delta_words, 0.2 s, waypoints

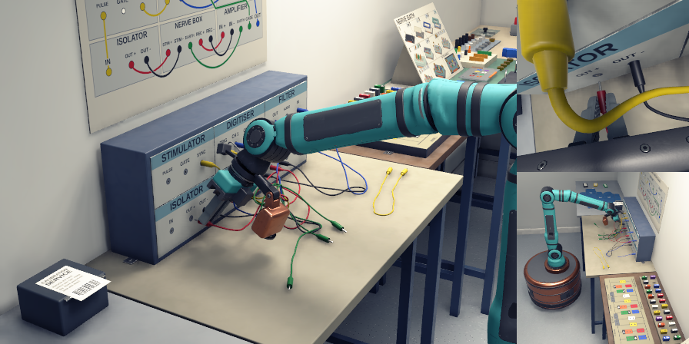R -123 694 1428, -61 80 0, 49 37 79, 10. Camera 760, -1 38 93, 100 2 0

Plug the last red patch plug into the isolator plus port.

R left 10 away 6 tipaway 0 close 10
